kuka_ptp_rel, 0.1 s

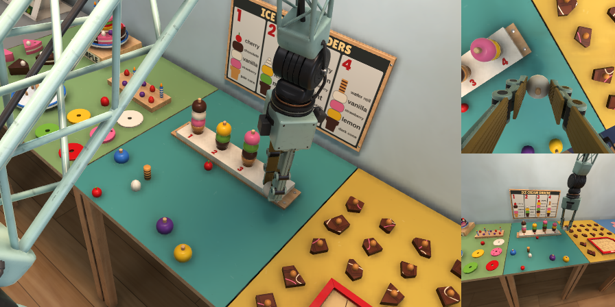R joints -4 49 115 -1 18 45, 719 45 133, -1 -1 -100, -64 -76 1, 42. Torso joints 224. Camera 62 -288 883, 60 43 -67, 64 -76 9

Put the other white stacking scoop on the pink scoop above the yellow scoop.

PTP_REL {A1 -0.59, A2 0.05, A3 -2.62, A4 -0.01, A5 2.58, A6 0.60}
GRIP(32.1)
